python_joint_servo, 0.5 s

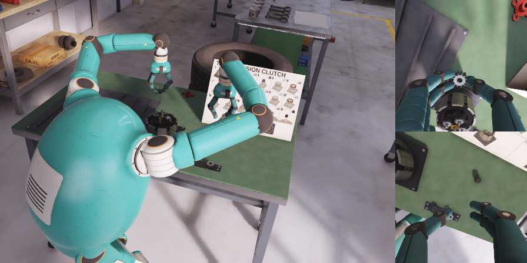R joints 119 53 -68 93 104 -101 100, 501 -92 171, 1 1 -100, 85 -53 0, 32, tips 0 -25 145, 12 24 146, -12 24 147. L joints 101 81 -60 106 -78 98 17, 483 280 128, 1 -1 -100, 84 -54 1, 20, tips 0 18 145, 12 -20 146, -12 -19 146. Torso joints 414. Base. Camera -468 -886 945, 60 56 -57, 72 -68 8
right.servo_j([2.075, 0.934, -1.186, 1.625, 1.819, -1.757, 1.751])
right.gripper.move(0.032)
right.move_thumb(0.000, -0.025, 0.145)
right.move_index(0.012, 0.024, 0.146)
right.move_middle(-0.012, 0.024, 0.147)
left.servo_j([1.763, 1.414, -1.044, 1.848, -1.367, 1.718, 0.305])
left.gripper.move(0.020)
left.move_thumb(0.000, 0.018, 0.145)
left.move_index(0.012, -0.020, 0.146)
left.move_middle(-0.012, -0.019, 0.146)
torso.move(0.414)
base.move(0.000, 0.000, 0.000)

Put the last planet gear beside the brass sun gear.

right.servo_j([2.074, 0.934, -1.186, 1.627, 1.818, -1.755, 1.751])
right.move_thumb(0.000, -0.026, 0.145)
right.move_middle(-0.012, 0.023, 0.147)
left.servo_j([1.924, 1.315, -1.025, 2.081, -1.211, 1.755, 0.723])
left.gripper.move(0.006)
left.move_thumb(0.000, 0.008, 0.142)
left.move_index(0.012, -0.011, 0.144)
left.move_middle(-0.012, -0.010, 0.143)
